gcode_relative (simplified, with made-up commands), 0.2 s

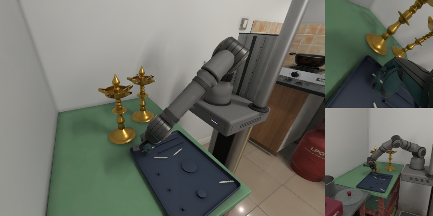R 492 59 13, 0 0 -100, -8 -100 0, 0, tips 15 32 90, 16 45 91, 5 37 56. Base. Camera 664 483 467, -44 -76 -48, -88 48 4

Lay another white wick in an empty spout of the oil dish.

G91 G1 X0.0 Y-0.2 Z3.9
M100 (middle) 0.0 0.0 -1.5
